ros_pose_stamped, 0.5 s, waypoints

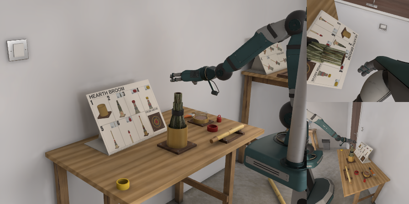R 583 109 319, 83 -35 -43, 47 86 19, 96, tips 15 -11 123, 21 104 124, 4 104 126. Base. Camera -625 1170 719, 77 -56 -30, -59 -81 0
pose: {position: {x: 0.5831, y: 0.1085, z: 0.3190}, orientation: {x: 0.256, y: 0.807, z: -0.049, w: 0.529}}
gripper: {position: 0.0960}
thumb: {thumb_x: 0.0154, thumb_y: -0.0108, thumb_z: 0.1235}
index: {index_x: 0.0208, index_y: 0.1042, index_z: 0.1244}
middle: {middle_x: 0.0043, middle_y: 0.1045, middle_z: 0.1255}
base: {forward: 0.0000, left: 0.0000, turn_left: 0.000}

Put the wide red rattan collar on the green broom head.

pose: {position: {x: 0.5753, y: 0.0073, z: 0.2268}, orientation: {x: 0.491, y: 0.802, z: -0.010, w: 0.339}}
thumb: {thumb_x: 0.0154, thumb_y: -0.0109, thumb_z: 0.1234}
index: {index_x: 0.0208, index_y: 0.1050, index_z: 0.1245}
middle: {middle_x: 0.0035, middle_y: 0.1050, middle_z: 0.1255}
